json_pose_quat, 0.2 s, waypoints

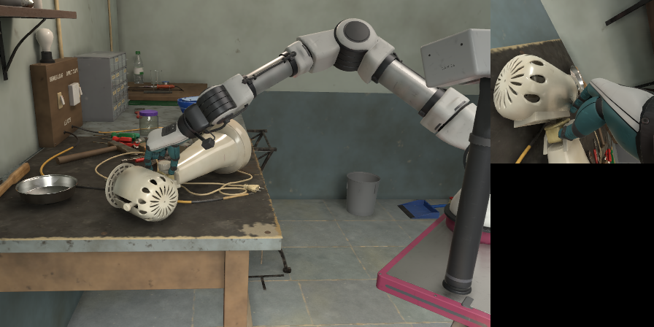R 940 319 102, 42 -23 -88, 65 75 11, 24, tips 19 20 127, 14 73 128, 6 44 69, -10 40 61. Camera 87 989 457, 62 -73 -30, -76 -65 3
{"arm": {"position": [0.940, 0.319, 0.102], "rotation": [0.243, 0.353, 0.903, -0.032], "gripper": 0.024, "thumb": [0.019, 0.020, 0.127], "index": [0.014, 0.073, 0.128], "middle": [0.006, 0.044, 0.069], "ring": [-0.010, 0.040, 0.061]}}

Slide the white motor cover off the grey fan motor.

{"arm": {"position": [0.936, 0.319, 0.100], "rotation": [0.231, 0.325, 0.917, -0.019], "gripper": 0.000, "thumb": [0.016, 0.031, 0.124], "index": [0.016, 0.065, 0.125], "middle": [0.006, 0.044, 0.068], "ring": [-0.010, 0.040, 0.062]}}
